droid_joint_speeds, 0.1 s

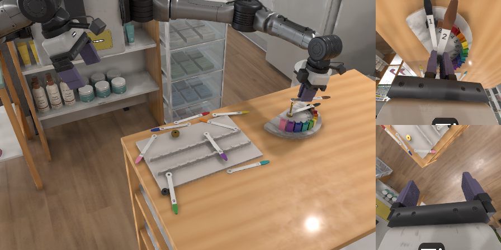R joints 102 23 -71 91 -80 93 11, 526 -26 335, 13 31 -94, 88 -47 -3, 94. L joints 79 68 -75 57 91 -95 67, 516 642 93, -3 -13 -99, 98 -21 0, 11. Torso joints 624. Base. Camera 1290 -50 768, -72 27 -64, 35 94 0

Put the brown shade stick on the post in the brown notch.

[0.00, 0.00, 0.00, 0.00, 0.00, 0.00, 0.00, 0.00, -0.02, 0.03, 0.00, 0.09, -0.02, 0.04, 0.05, 1.00, 0.000, 0.000, 0.000, 0.00]
